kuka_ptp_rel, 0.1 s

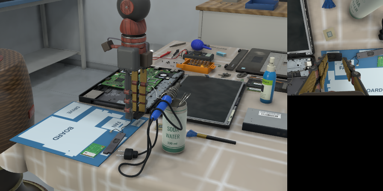R joints 24 20 31 89 0 39 3, 556 -232 48, 0 0 -100, -45 -89 0, 42. Torso joints 93. Base. Camera 566 -1116 457, 2 92 -39, 100 -2 1

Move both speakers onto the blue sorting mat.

PTP_REL {A1 -0.15, A2 0.27, A3 0.11, A4 -0.13, A5 -0.01, A6 -0.24, A7 0.16}
GRIP(38.6)
